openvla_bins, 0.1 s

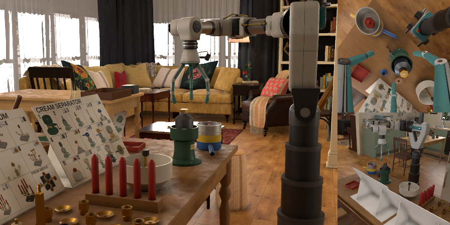R 89 -52 1749, 1 99 15, -9 15 -98, 131, tips 0 -71 199, 62 36 199, -62 36 199. Base. Camera 457, -1 -99 -15

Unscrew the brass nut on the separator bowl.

123 128 118 128 138 129 190 128 128 128 128 128 128 128 128 128 128 128 128
